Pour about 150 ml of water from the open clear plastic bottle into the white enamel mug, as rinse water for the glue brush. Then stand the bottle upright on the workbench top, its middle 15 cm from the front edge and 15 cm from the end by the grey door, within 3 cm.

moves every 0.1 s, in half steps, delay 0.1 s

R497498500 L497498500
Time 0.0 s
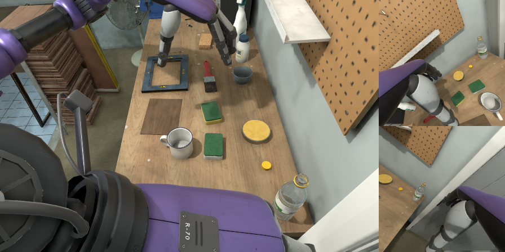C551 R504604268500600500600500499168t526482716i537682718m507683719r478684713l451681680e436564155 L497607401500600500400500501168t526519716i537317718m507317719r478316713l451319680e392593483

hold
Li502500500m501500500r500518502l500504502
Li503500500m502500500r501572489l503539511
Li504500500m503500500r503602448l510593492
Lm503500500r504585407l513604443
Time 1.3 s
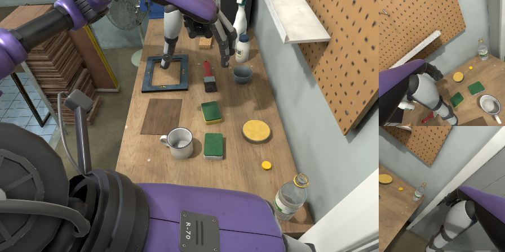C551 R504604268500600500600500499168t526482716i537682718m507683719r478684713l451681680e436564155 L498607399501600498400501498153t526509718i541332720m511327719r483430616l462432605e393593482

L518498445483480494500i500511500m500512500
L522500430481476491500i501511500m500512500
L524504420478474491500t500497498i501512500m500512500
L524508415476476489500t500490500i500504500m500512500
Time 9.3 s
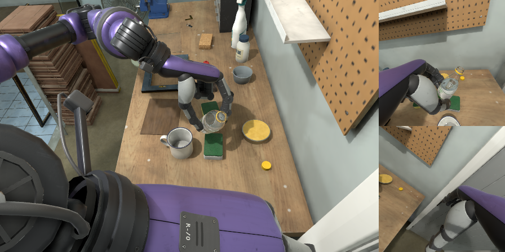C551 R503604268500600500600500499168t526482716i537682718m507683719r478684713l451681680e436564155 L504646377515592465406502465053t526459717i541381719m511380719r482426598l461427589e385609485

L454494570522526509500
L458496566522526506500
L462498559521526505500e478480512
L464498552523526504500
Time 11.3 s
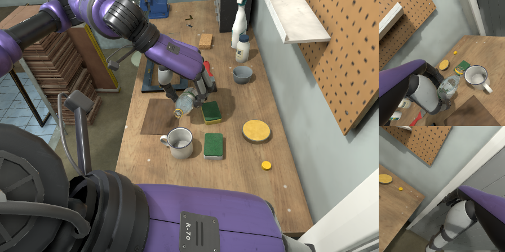C551 R504604268500600500600500499168t526482716i537682718m507683719r478684713l451681680e436565155 L487650402504599509402502520053t526459718i541380719m511380719r482426598l461427589e369601494

L496506493520500498500t503467492m499516495r500499499
L496508490521500497500
L495506491520500498500
L496504493517500498500
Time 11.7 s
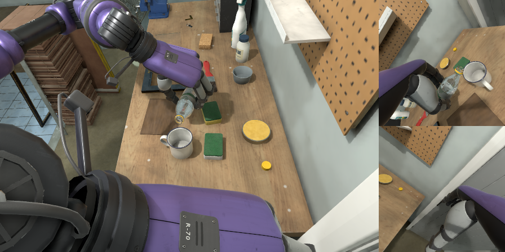C551 R504604268500600500600500499168t526482716i537682718m507683719r478684713l451681680e436565155 L487652402507597524402502520053t527459718i541380719m511380719r483425598l462427589e377603490

L497504497514500498500
L496506496513502499500
L496498496513502499500
L496488496514500498500
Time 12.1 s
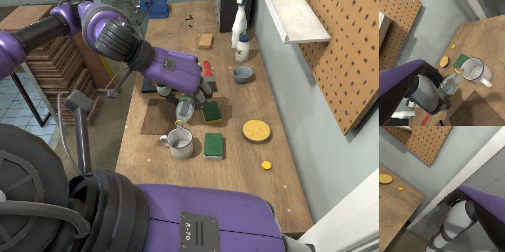C551 R504604268500600500600500499168t526482716i537682718m507683719r478684713l451681680e436565155 L487654402509594534402502521053t527459718i541380719m510380719r483425598l462427589e382604488

L497486497510500499500
L497488497506500500500
L499492499503500500500e522498488
L499492499503500500500
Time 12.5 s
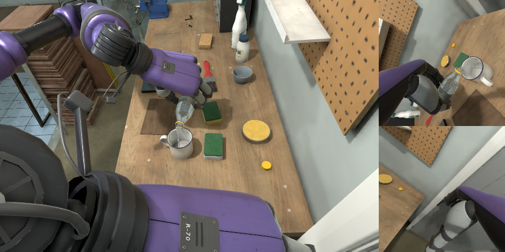C551 R504604268500600500600500499168t526482716i537682718m507683719r478684713l451681680e436565155 L487652402510591539402502520053t527459718i541380719m510381719r483425598l462427589e386604486

L496492498503500500500
hold
L497494500503500500500
hold
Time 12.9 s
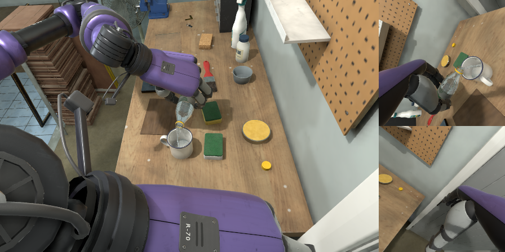C551 R504604268500600500600500499168t526482716i537682718m507683719r478684713l451681680e436564155 L487651402510591541402502520053t527459718i541380719m510381719r483425598l462427589e387603485

L497492497
L497492497501500499500
hold
L497494500503500500500
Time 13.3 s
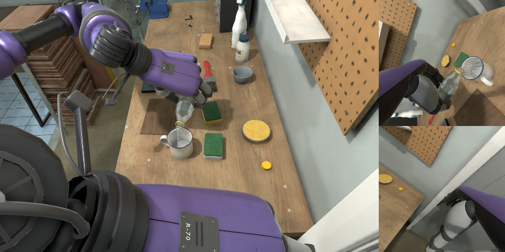C551 R504604268500600500600500499168t526482716i537682718m507683719r478684713l451681680e435564155 L487651402511590542402502520053t527459718i541380719m510381719r483425598l462427589e387603485

L497494500
L497492497503500500500
hold
L497494497501502499500
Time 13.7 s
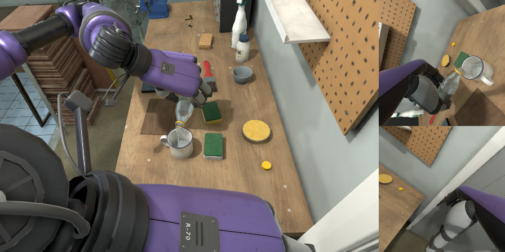C551 R503604268500600500600500499168t526482716i537682718m507683719r478684713l451681680e436564155 L487650402510589544402501520053t527459718i541380719m510381719r483425598l461427589e389603484

L499494499501502499500
L497494500501500499500
hold
hold
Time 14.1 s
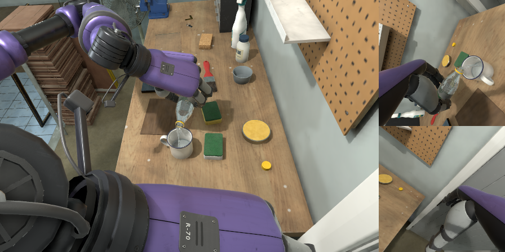C551 R504604268500600500600500499168t526482716i537682718m507683719r478684713l451681680e436564155 L487650402511589544402502521053t527459718i541380719m510381719r483425598l462427589e389603484

hold
hold
L497492497503500500500
L497490497504500499500
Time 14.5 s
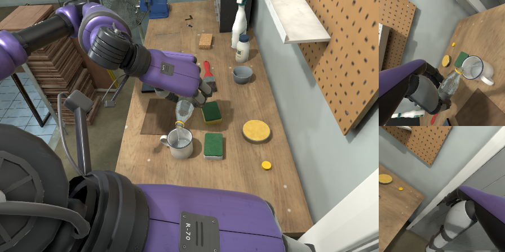C551 R503604268500600500600500499168t526482716i537682718m507683719r478684713l451681680e436564155 L487650402511589545402502521053t527459718i541380719m510381719r483425598l461427589e389603484

hold
hold
hold
hold
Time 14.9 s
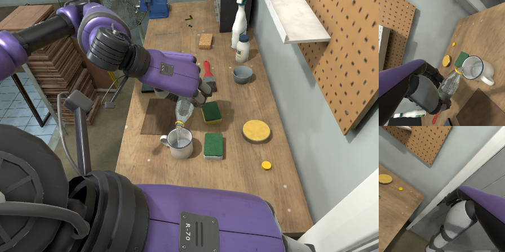C551 R503604268500600500600500499168t526482716i537682718m507683719r478684713l451681680e435564155 L487649402512588546402502521053t527459718i541380719m510381719r483425598l461427589e390603483

hold
hold
hold
hold
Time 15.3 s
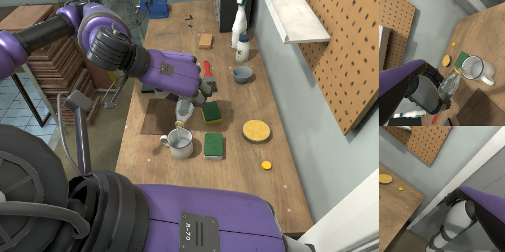C551 R503604268500600500600500499168t526482716i537682718m507683719r478684713l451681680e435564155 L487649402512588546402502521053t527459718i541380719m510381719r483425598l461427589e390603483

hold
hold
hold
hold
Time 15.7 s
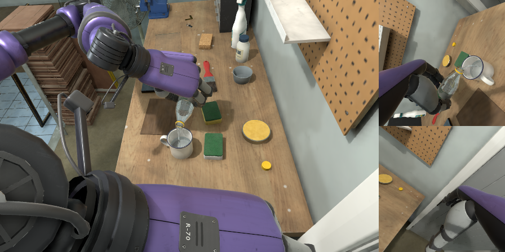C551 R504604268500600500600500499168t526482716i537682718m507683719r478684713l451681680e435564155 L487649402512588546402502521053t527459718i541380719m510381719r483425598l461427589e390603483

hold
hold
hold
L497498500499500501500
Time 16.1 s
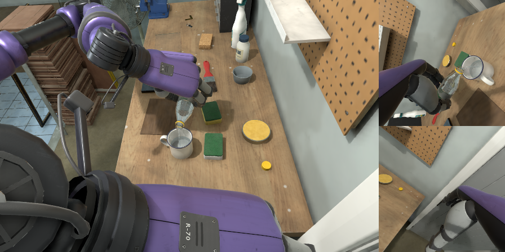C551 R504604268500600500600500499168t526482716i537682718m507683719r478684713l451681680e435564155 L487649402512588546402502521053t527459718i541380719m510381719r483425598l461427589e390603483

L497502500496500501500
L497506503489500502500
L497510506483500502500
L498504507476502503500
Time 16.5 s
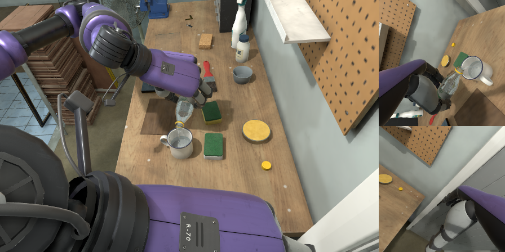C551 R504604268500600500600500499168t526482716i537682718m507683719r478684713l451681680e435564155 L487651402510591540402501521053t527459718i541380719m510381719r483425598l461427589e386603485

L498498507470504506500
L500480508469508507500
L496464507470514506500
L493454501470516506500
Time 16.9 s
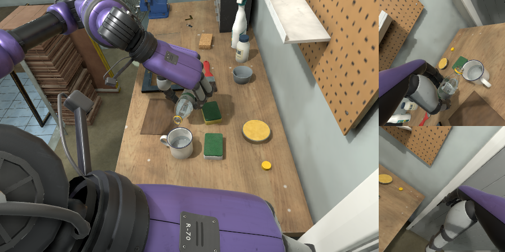C551 R504604268500600500600500499168t526482716i537682718m507683719r478684713l451681680e435564155 L487650402505597522403499526053t527459718i541380719m510381719r483425598l461427589e378602490

L489452494470518506500
L488454487471520507500
L487458480473518509500
L483462472473518509500
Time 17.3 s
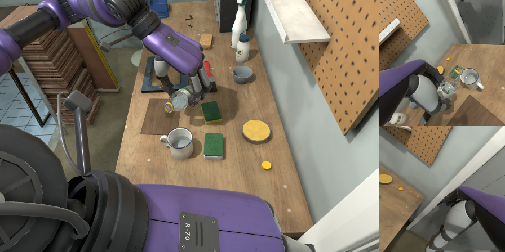C551 R503604268500600500600500499168t526482716i537682718m507683719r478684713l451681680e435564155 L484640397499600499409500542053t527459718i541380719m510381719r483425598l461427589e368598495

L481464465473518512500
L480468461474518513500
L482470454474518516500e540512484
L479476448475518518500
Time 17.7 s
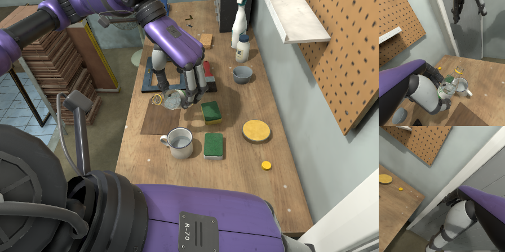C551 R503604268500600500600500499168t526482716i537682718m507683719r478684713l451681680e435564155 L480634388488597481417501556053t527459718i541380719m510381719r483425598l461427589e369599494

L477478445475516518500
L477484443477516519500
L478490441477516519500
L478496436478518520500
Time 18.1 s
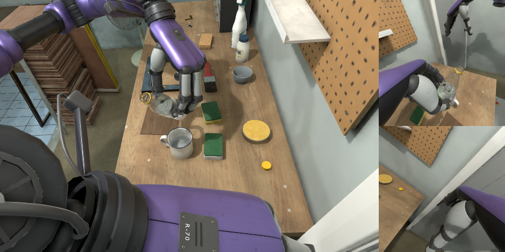C551 R503604268500600500600500499168t526482716i537682718m507683719r478684713l451681680e435564155 L475631376474591469424500565053t527459718i541380719m510381719r483425598l461427589e375601492

L478498436479518522500
L480502434479518522500
L478508433479516525500e571538453
L478516433481516523500
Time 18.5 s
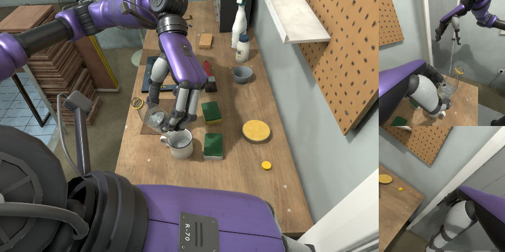C551 R503604268500600500600500499168t526482716i537682718m507683719r478684713l451681680e435564155 L468631360452578460436500577053t527459718i541380719m510381719r483425598l461427589e388610483

L481520433481516523500
L481528433482516525500
L481538433485516525500
L481552433486518524500
